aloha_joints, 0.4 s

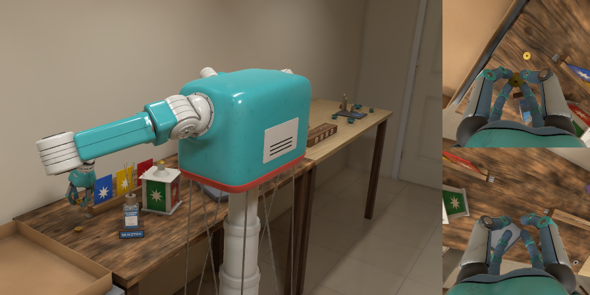R joints 49 58 -42 124 -116 96 -2, 437 -252 268, 31 2 -95, -36 -92 -14, 24, tips 0 -19 123, 19 0 123, 0 19 123, -19 0 123. L joints 37 75 -57 122 -124 70 55, 400 360 147, 26 4 -96, 96 -7 26, 19, tips 0 16 122, 17 0 122, 0 -17 122, -16 0 122. Torso joints 613. Base. Camera -800 1154 829, 58 -74 -33, -78 -62 3
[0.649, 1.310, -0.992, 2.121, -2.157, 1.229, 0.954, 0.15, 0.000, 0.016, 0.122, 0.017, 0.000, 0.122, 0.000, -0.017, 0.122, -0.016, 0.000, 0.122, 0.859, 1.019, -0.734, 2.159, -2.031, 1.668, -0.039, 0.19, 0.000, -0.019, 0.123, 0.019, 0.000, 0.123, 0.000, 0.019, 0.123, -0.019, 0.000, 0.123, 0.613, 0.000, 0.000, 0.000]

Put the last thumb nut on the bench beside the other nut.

[0.649, 1.108, -1.102, 1.765, -2.032, 1.183, 0.605, 0.04, 0.000, 0.006, 0.117, 0.000, 0.002, 0.113, 0.000, 0.000, 0.113, 0.000, 0.002, 0.114, 0.859, 1.020, -0.734, 2.160, -2.031, 1.668, -0.038, 0.19, 0.000, -0.019, 0.123, 0.019, 0.000, 0.123, 0.000, 0.019, 0.124, -0.019, 0.000, 0.123, 0.613, 0.000, 0.000, 0.000]
